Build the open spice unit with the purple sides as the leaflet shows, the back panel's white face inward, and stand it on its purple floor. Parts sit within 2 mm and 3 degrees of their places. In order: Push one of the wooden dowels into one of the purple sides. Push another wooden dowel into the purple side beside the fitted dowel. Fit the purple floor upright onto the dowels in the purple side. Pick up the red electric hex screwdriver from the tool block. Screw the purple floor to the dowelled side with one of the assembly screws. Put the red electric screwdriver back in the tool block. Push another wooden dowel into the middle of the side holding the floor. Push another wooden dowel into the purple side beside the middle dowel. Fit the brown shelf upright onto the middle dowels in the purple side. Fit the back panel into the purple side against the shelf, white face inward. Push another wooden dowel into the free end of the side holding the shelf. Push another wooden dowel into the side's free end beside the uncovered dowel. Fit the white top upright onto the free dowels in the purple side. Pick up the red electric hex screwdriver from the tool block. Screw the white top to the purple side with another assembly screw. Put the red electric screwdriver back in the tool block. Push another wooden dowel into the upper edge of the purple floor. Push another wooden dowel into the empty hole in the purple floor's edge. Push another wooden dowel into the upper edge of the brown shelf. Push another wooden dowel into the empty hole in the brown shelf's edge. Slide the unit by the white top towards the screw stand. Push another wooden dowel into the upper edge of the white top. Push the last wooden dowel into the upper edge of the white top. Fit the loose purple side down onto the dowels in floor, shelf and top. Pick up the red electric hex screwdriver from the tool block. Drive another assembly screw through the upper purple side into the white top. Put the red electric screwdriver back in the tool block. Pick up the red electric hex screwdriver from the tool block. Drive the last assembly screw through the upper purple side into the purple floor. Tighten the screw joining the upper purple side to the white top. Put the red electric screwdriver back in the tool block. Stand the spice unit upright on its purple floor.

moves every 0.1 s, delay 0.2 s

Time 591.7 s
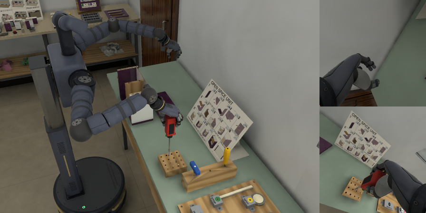C539 R513736506500600500595500532035t515521624i521571625m504572625r488572621l472567610e422703458 L523745685496594533400499491035t515478624i524428626m507429625r490460567l478461560e425695695

hold
hold
R499498501
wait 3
Le501505501
Le501515503
Le502522503
Le502523502
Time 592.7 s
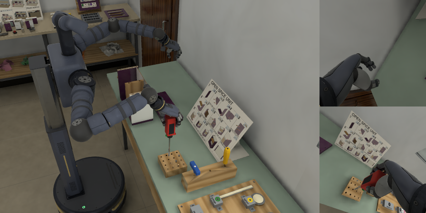C539 R513735506500600500595500532035t515521624i521571625m504572625r488572621l472567610e422703458 L523745685497594533400499491035t515478624i524428626m507429625r490460567l478461560e425695695

Le501521501
Le503523499
Re501501500 Le503524498
L500499500e503523496
R499499501 Le501516497
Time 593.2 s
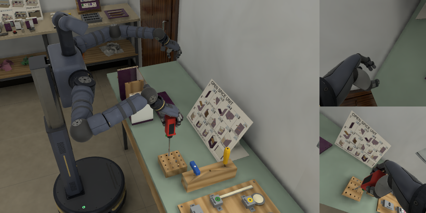C539 R513736506500600500595500532035t515521624i521571625m504572625r488572621l472567610e422704458 L523745685496594533400499491035t515478624i524428626m507429625r490460567l478461560e426707696

hold
hold
hold
hold
R500492500 L489497481498507501500t500503500i500497500m500497500
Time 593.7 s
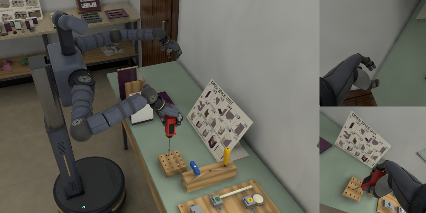C539 R513736506500600500595500532035t515521624i521571625m504572625r488572621l472567610e422703458 L523745685496594533400499491035t515478624i524428626m507429625r490460567l478461560e426714695

R500486500r501493499 L478495462497514502500
R499483500 L472494455496517502500t500502500
R498483499 L472494455496518503500
R499483499 L473494454495518503500e497499504
R500484500 L473495454495517503500
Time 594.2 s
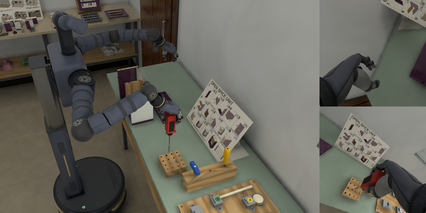C539 R513731506500600500595500532035t515521624i521571625m504572625r488572622l472567610e423704458 L515743669501596529401497511040t515480624i524426626m507426625r490460567l478461560e424715698

R500490500 L473495455496517503500
L473495455496518504500
L474494454495518503500
L474494454495517503500
L474494455495517503500
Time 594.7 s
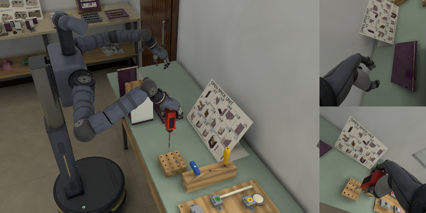C539 R513726506500600500595500532035t515521624i521571625m504572625r488572622l472567610e425704459 L501740644504598521410494543040t515480624i524426626m507426625r490460567l478461560e423716699

R500499501 L474494455495517503500
L474495456496517503500
L474494455496517503500
L474494455496517503500e511499485
L474494455495517503500
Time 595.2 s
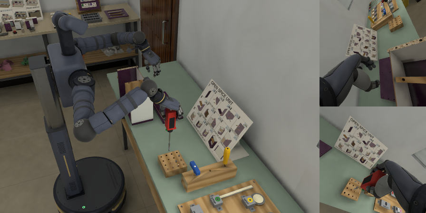C539 R513726506500600500595500532035t515521624i521571625m504572625r488572622l472567610e426704459 L487737619504599512428495569040t515480624i524426626m507426625r490460567l478461560e427718693

L474494455495517503500
L474496456496517503500
L477500459496516502500
L480505465496513502500
L488515479498508502500
